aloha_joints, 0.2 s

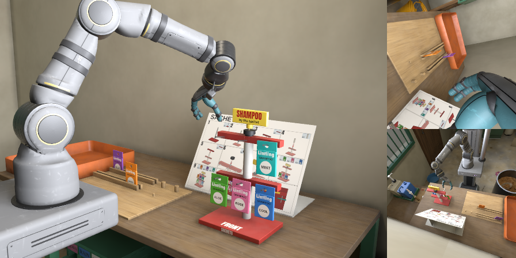R joints 12 22 -19 91 -125 -73 33, 520 -96 307, 48 -3 -88, 3 100 -2, 64, tips 13 1 104, 18 78 105, 4 78 105. Torso joints 590. Base. Camera -361 -738 481, 77 61 -19, 62 -78 1
[0.215, 0.378, -0.327, 1.590, -2.189, -1.275, 0.575, 0.80, 0.013, 0.001, 0.104, 0.018, 0.078, 0.105, 0.004, 0.078, 0.105, 0.590, 0.000, 0.000, 0.000]

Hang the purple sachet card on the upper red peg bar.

[0.067, 0.314, -0.266, 1.711, -2.177, -1.099, 0.658, 0.80, 0.013, 0.000, 0.104, 0.018, 0.078, 0.105, 0.004, 0.078, 0.106, 0.590, 0.000, 0.000, 0.000]
